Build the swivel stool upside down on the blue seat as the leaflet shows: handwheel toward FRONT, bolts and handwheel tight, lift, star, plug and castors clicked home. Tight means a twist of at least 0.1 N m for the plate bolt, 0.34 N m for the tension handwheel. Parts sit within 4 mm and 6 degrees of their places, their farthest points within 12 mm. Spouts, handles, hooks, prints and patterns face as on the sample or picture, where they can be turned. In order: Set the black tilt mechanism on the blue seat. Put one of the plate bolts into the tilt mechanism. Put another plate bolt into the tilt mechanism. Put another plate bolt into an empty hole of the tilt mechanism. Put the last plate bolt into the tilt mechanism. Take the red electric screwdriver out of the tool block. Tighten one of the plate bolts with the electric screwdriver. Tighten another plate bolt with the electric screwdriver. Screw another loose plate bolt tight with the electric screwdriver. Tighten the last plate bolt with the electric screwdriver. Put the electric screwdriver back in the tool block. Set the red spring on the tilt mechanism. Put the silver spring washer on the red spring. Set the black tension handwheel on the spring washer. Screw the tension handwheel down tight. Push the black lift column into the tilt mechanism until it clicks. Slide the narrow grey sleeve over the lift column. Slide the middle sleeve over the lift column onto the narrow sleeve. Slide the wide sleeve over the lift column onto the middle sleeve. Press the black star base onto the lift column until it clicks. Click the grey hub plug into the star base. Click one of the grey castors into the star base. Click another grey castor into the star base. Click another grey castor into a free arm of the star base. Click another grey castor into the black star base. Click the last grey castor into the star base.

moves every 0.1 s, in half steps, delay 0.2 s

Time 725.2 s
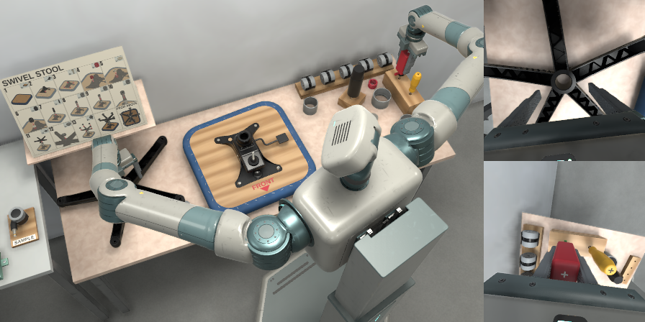C560 R645913581499600499536500407042e674812507 L377926465500600500582500558122e405817396

hold
R500498498500500500520
R500498498500500500500
hold
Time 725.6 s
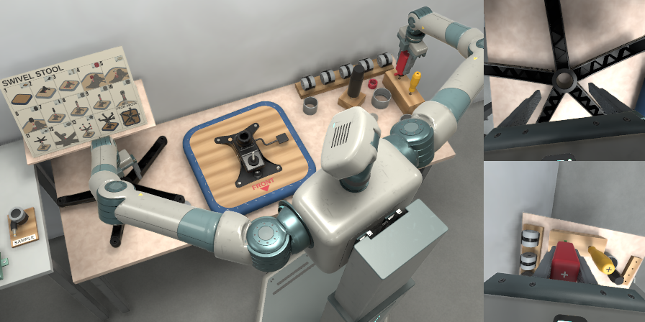C560 R645913581499600500536500407044e674812507 L377926465500600500582500558122e405817396

hold
R498496498
R498490498
R498482498
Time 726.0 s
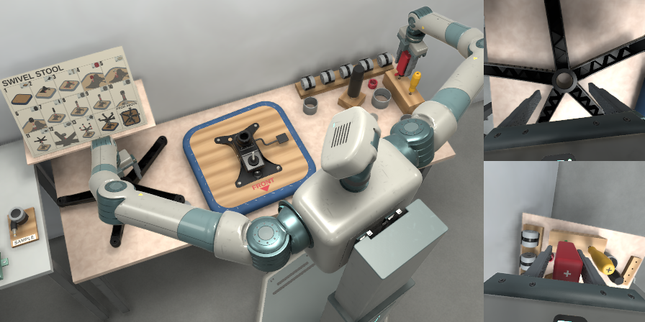C560 R645913581499600500536500407062e674812507 L377926465500600500582500558122e405817396

R501464496
R501448496
R501432496
R498422498
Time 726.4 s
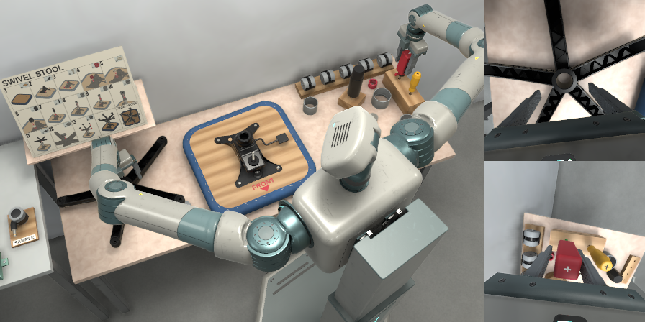C560 R645908581499600500536500407062e675811506 L377926465500600500582500558122e405817396

R498416498
R500416498
R496420497500502500500
R490428499500506500500
